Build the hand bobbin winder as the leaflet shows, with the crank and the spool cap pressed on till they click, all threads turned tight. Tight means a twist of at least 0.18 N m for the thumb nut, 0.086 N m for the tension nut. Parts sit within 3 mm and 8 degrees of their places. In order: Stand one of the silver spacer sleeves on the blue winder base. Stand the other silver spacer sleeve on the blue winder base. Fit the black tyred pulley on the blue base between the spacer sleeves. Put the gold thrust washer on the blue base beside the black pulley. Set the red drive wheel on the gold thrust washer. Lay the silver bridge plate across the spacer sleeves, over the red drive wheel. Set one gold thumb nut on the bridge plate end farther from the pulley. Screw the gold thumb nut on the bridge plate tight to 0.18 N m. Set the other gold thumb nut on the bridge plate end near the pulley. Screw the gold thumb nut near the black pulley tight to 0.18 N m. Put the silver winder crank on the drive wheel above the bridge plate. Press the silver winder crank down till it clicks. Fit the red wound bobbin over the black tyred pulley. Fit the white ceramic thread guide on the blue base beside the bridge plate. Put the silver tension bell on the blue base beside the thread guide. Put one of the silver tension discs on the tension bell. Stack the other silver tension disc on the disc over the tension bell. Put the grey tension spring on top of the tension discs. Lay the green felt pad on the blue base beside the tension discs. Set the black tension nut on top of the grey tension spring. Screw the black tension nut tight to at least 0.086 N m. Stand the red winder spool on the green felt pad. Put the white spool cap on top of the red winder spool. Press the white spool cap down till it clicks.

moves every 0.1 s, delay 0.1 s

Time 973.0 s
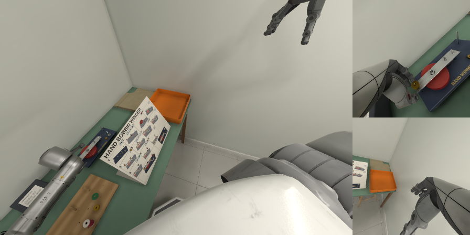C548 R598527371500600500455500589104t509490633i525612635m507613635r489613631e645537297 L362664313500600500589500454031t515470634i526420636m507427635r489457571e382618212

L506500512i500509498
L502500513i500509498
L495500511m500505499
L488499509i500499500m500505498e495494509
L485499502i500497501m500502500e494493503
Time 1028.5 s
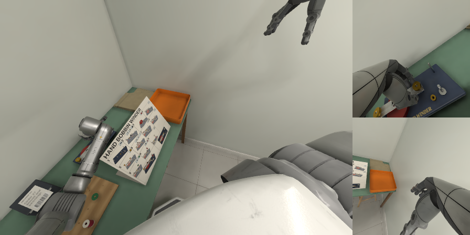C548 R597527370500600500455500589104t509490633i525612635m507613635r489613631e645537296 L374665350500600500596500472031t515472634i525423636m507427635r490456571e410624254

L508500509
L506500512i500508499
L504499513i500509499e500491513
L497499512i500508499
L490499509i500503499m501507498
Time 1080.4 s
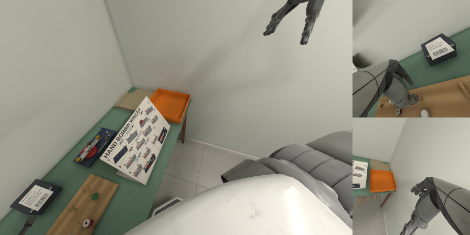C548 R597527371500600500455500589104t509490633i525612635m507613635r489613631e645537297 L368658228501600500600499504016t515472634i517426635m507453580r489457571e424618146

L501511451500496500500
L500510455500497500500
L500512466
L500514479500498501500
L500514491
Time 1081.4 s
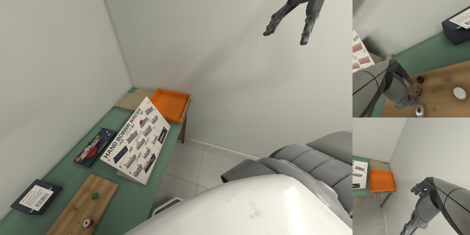C548 R597527371500600500455500589104t509490633i525612635m507613635r489613631e645537297 L369669202500600500599500511017t515473634i516425635m507453580r489457571e441607130

L500501499
L499505500
L499509501499500499500
L499510500
L499510500
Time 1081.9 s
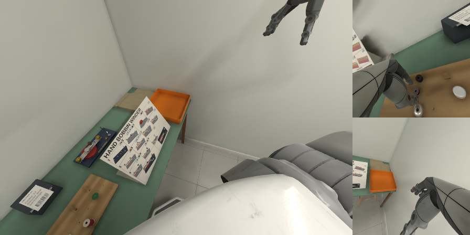C548 R597527371500600500455500589104t509490633i525612635m507613635r489613631e645537297 L369672202500600499599500511017t515473634i516425635m507453580r489457571e441608131

L499509500
L500507500
hold
hold
hold
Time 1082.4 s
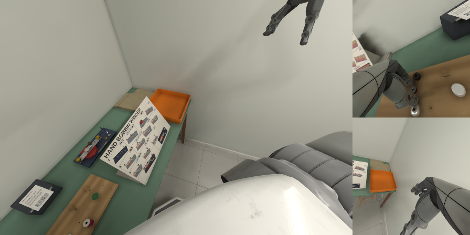C548 R597527371500600500455500589104t509490633i525612635m507613635r489613631e645537297 L369675202500600499599500511017t515473634i516425635m507453580r489457571e442609132

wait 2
L499501499
hold
L499500500
L499500500
hold
Lt501497500i500501500
Lt501494500i500504500
hold
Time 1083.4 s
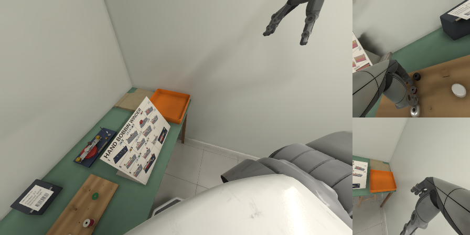C548 R597527371500600500455500589104t509490633i525612635m507613635r489613631e645537297 L368675202500600499599500511017t515472634i517426635m507453580r489457571e441610133

Lt501495500i500505500
Lt501496500i500505500
Lt501496500i500505500
Lt500498500i500503500
Lt500496499i500504499
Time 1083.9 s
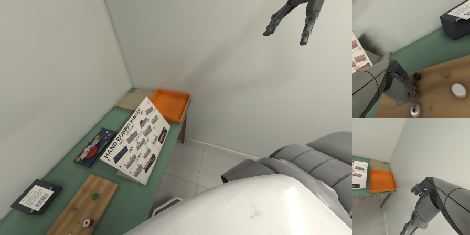C548 R597527371500600500455500589104t509490633i525612635m507613635r489613631e645537297 L368675202500600499599500511007t516465635i517431636m507453580r489457571e441610133

Lt500492497i501508497m500500497r500500497
Lt500492497i501509497
Lt501491498i502509498m500500496r500500497
L499500499501501500500t500491498i501508498m500500497r500500497
Lt501491498m500500497r500500497
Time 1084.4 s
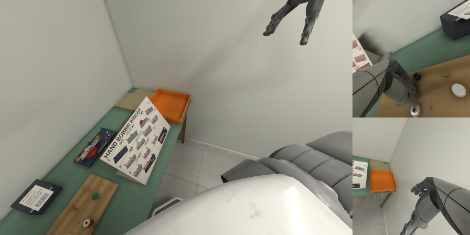C548 R597527371500600500455500589104t509490633i525612635m507613635r489613631e645537297 L368675202500600500599500511005t516465634i517433635m507453576r489457567e442609132

L500500500500500500500t501491498m500500497r500500497
L500500500t501491498m500500497r500499497
hold
L499499499t500491497m500500497r500499497
L499495499t500491497m500500497
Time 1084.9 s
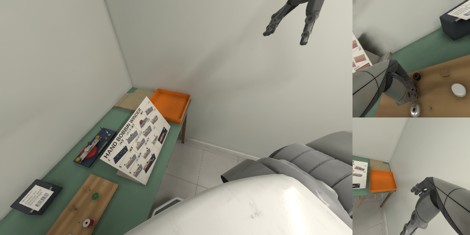C548 R597527371500600500455500589104t509490633i525612635m507613635r489613631e645537297 L368675202500600500599500511005t516465635i517433635m507453572r489456563e442609132

L500489500t500491497m500500497r500499498
L500479500t500491498i501509498m500499498
L499473504t500491498r500498499e490492494
L499476521500502500500t500491498m500499499e480502504
L500483540500505500500t500491497e472516519
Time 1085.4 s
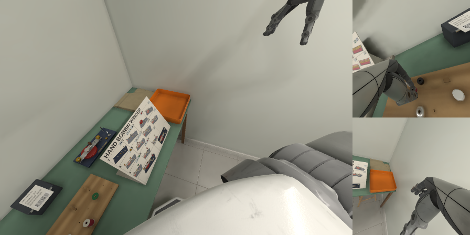C548 R597527371500600500455500589104t509490633i525612635m507613635r489613631e645537297 L368665206500600500600500510006t516464634i516433636m507452568r489454560e437607132

L500488551500506500500t500491497e469524529
L500491554500506499500t500491497e467525535
L500492554500507499500t500491498
L501492554500508499500t500492498
L501492554500508500500t500491498
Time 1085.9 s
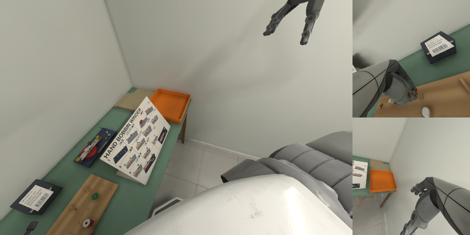C548 R597527371500600500455500589104t509490633i525612635m507613635r489613631e645537297 L369660232500600500600500499006t516464634i516433636m507452568r489453560e424618146

L501492554500508500500t500491497e471517545
L500492554500508500500t500491497e471514545
L500492553501509499500t500491497e474512546
L501492553501509499500t500491498e477510546
L501493553501509500500t500491498
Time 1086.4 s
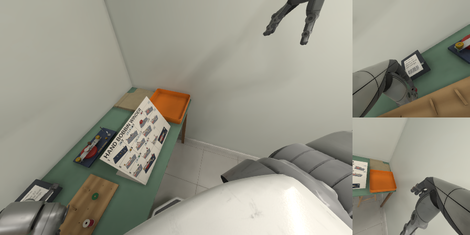C548 R597527371500600500455500589104t509490633i525612635m507613635r489613631e645537297 L369655264500600500598500482006t516464634i516433636m507452568r489453560e406628175

L501495553500509500500t500491498
L501497554501509499500t500491497
L501498554501509499500t500491497e486500546
L501499554501509500500t500491498e486498545
L500499553501509500500t500492498e489497545
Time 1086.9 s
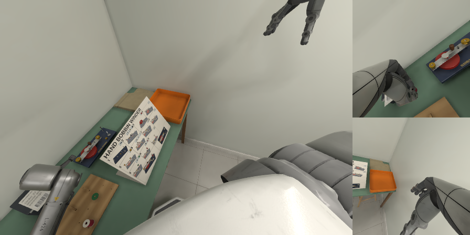C548 R597527371500600500455500589104t509490633i525612635m507613635r489613631e645537296 L370654294500600499594499466006t516464634i516433636m507452568r489453560e398630201

L500498553501509500500t500491498e492496545
L501498554501508500500t500491497e494494545
L501499554502508500500t500491497e495492545
L501499554502508500500t500491497
L501499552501507500500t500492498
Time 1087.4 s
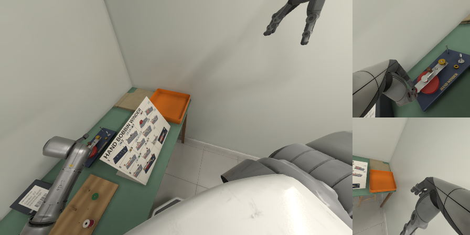C548 R597527371500600500455500589104t509490633i525612635m507613635r489613631e645537296 L370654321500600499588499453006t516464634i516433636m507452568r489453560e394627221

L501499552501506500500t499492498
L501501548502505500500t499492498
L500508533502503500500t499491498
L500515516501502500500t499491498
L500517505t499491497
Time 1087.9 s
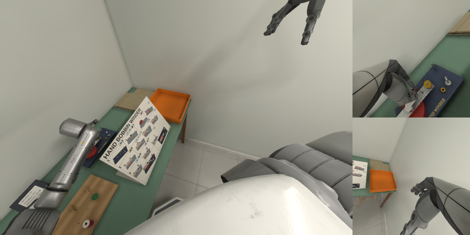C548 R597527370500600500455500589104t509490633i525612635m507613635r489613631e645537296 L370656344500600499584499445006t516465634i516433636m507452568r489453560e395621242

L499513500t499491497e501501499
L499507498t499491497
Lt499491498i502509497
L500500498501500500500t499491498
Lt499491498
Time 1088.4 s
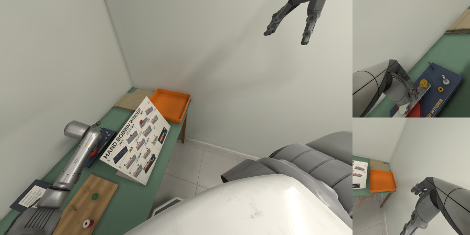C548 R597527370500600500455500589104t509490633i525612635m507613635r489613631e645537296 L370660345500600500583500445006t516465634i517433635m507452568r489453560e396622243

Lt499491497
L500501498t499491497
L500503498t499491497
L500505499t499491498
L500505499t499491498
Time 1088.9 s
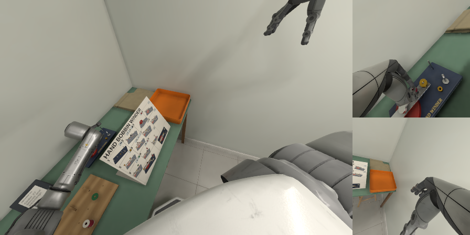C548 R597527370500600500455500589104t509490633i525612635m507613635r489613631e645537296 L370661345500600500583500445006t516465634i517434635m507452568r489453560e396622243

L500507498t500490498
L500508498t500490497
L500508499t500490497
L500506499500500500500t500491498
Lt500491498
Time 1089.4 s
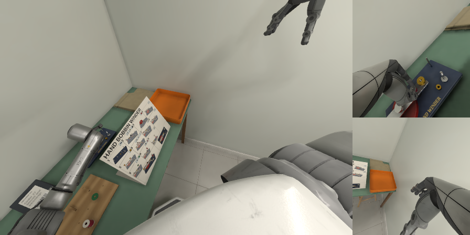C548 R597527370500600500455500589104t509490633i525612635m507613635r489613631e645537296 L370666345500600500583500445006t516465634i517433635m507452568r489453560e398623242

Lt500491498
Lt500491497
Lt500491497
Lt500491497
Lt500491498
Lt500491498
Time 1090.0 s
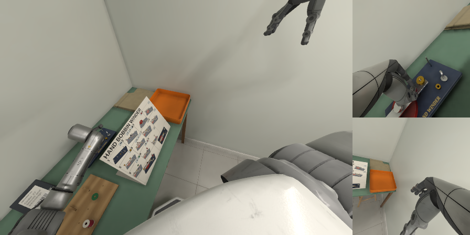C548 R597527370500600500455500589104t509490633i525612635m507613635r489613631e645537296 L370666345500600500583500445006t516465634i517433635m507452568r489453560e398623242

Lt500491498
L500499498t500490497
Lt500490497
Lt500491498
Lt500491498
Lt500496499i500504499
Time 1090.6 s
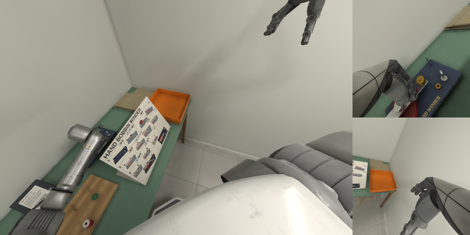C548 R597527370500600500455500589104t509490633i525612635m507613635r489613631e645537296 L371666345500600500583500445006t516465635i517433635m507452568r489453560e398623242

Lt500500499i500499500
hold
Lt500501500
Li500499500
Lt500501500
